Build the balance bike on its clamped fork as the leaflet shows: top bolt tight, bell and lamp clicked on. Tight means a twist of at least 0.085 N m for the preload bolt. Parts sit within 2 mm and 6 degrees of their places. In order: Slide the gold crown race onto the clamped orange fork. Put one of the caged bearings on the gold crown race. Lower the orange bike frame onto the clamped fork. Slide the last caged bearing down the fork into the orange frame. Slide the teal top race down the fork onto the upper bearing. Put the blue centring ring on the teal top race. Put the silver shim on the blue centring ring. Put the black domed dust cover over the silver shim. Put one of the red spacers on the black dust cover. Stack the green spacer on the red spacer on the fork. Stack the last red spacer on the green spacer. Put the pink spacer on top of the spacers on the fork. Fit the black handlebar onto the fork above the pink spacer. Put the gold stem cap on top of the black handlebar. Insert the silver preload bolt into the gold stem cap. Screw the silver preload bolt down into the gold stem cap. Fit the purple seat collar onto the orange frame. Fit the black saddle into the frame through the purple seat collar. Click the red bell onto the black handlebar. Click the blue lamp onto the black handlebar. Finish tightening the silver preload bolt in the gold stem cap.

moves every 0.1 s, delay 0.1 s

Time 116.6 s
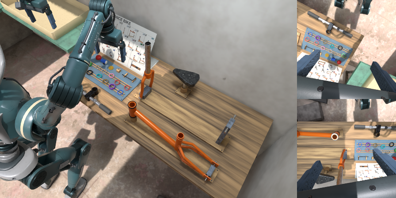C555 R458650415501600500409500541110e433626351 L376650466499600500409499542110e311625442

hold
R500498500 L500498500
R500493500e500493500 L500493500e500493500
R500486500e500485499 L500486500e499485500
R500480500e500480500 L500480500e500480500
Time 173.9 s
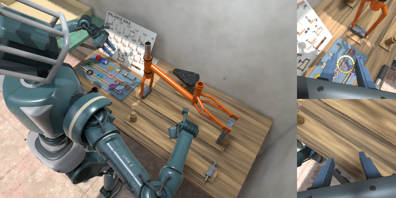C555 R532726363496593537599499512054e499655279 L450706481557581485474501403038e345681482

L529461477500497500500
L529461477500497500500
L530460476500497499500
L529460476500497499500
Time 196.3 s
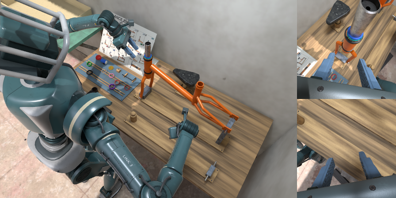C555 R532726363496593537599499512054e499655279 L480686456557581487477500403050e383668484

L471536523
L470536523
L471536522500501501500
L471536522500502501500
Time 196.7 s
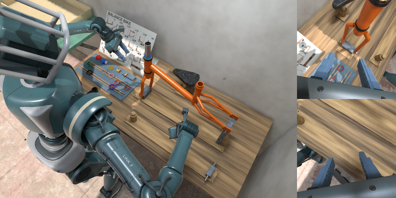C555 R532726363496593537599499512054e499655279 L467701467557581486476500403050e365676485

L471536523500502500500
L470536523
L470535523500501500500
L470535523500502501500
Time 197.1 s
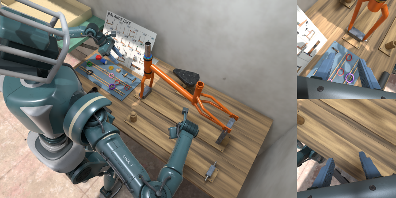C555 R532726363496593537599499512054e499655279 L454717477557581484473500404050e350681483

L471535522
L471536522500501500500
L471536523500501500500
L471536523500502500500
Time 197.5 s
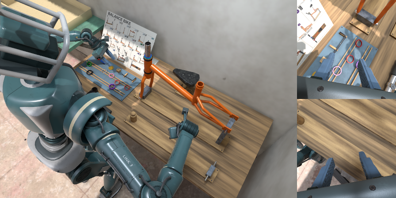C555 R532726363496593537599499512054e499655279 L442733488557581483471500404050e338684479

L471536522
L473537520500501500500
L475539519500501501500
L480537515
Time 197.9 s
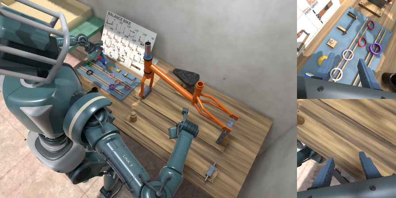C555 R532726363496593537599499512054e499655279 L430750498556581482470500405050e333686476

L486530510
L492520506
L497508503
hold
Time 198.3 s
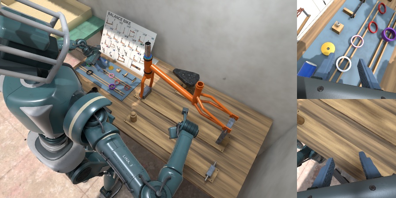C555 R532726363496593537599499512054e499655279 L425761502556581482469500405050e333690474

hold
L501507500
L502514500
L502515499
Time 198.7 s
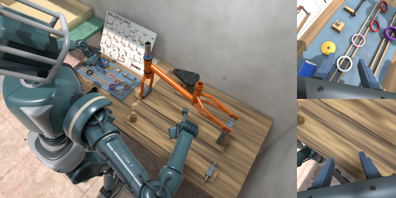C555 R532726363496593537599499512054e499655279 L425763502556581482469500405050e334691474

L501512500
L500507500
hold
hold
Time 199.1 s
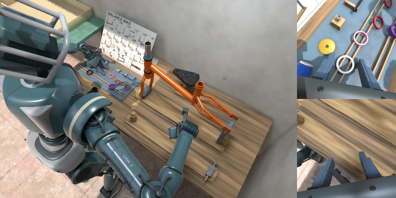C555 R532726363496593537599499512054e499655279 L425767502556581482469500405050e336694473

L500500500500500500482
hold
hold
hold
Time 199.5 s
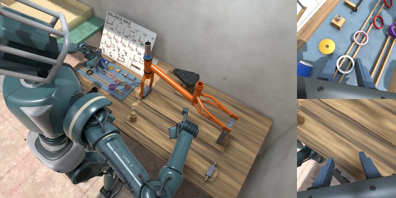C555 R532726363496593537599499512054e499655279 L425767502556581482469500405037e336694473

hold
L500500500500500500494
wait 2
L500485500
L502469500
L507459496
L514455489
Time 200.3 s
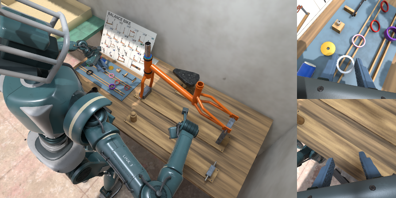C555 R532726363496593537599499512054e499655279 L425761502556581482469500405036e334691474

L520456485500499500500
L524459482
L525460480500499499500
L526460480500499499500
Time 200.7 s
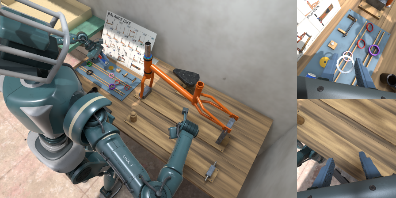C555 R532726363496593537599499512054e499655279 L433741495556581483470500405036e333685477

L526460480500499500500
L526460481499499500500
L526459480499499500500
L526460480500499500500e521489510
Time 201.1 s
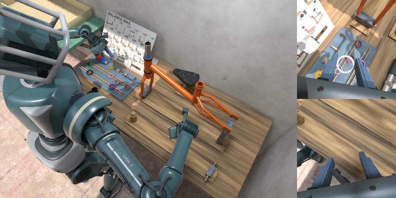C555 R532726363496593537599499512054e499655279 L444724486556581483472500404036e339682480

L526460480500499500500
R500501500 L525460481500499499500
L526459480500499499500
L526459480500499500500
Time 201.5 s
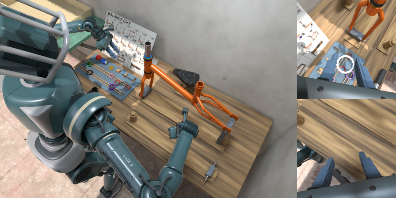C555 R532726363496593537599499512054e500655279 L454708478556581484473500404036e350677484

L525460480500499500500
L525460481
L526460481500499500500
L526459480500498500500
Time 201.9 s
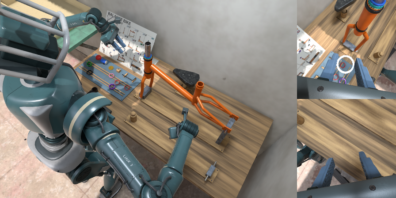C555 R532726363496593537599499512054e500655279 L464690469557581485474500403036e365671487

L525459480
L525460480500499499500
L527461480
L530464480500499499500
